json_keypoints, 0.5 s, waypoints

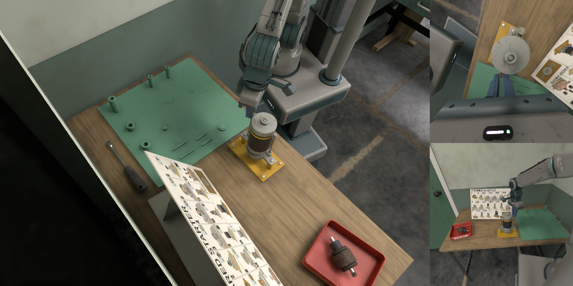R 361 269 182, 0 0 -100, 76 65 1, 9. Camera 701 711 910, -24 -46 -86, -90 44 1
{"arm": {"points": [360.8, 268.9, 302.1, 350.1, 259.9, 182.0, 372.5, 279.0, 182.2]}}

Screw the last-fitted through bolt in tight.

{"arm": {"points": [355.8, 267.3, 301.9, 346.4, 267.8, 181.9, 366.4, 266.9, 182.0]}}
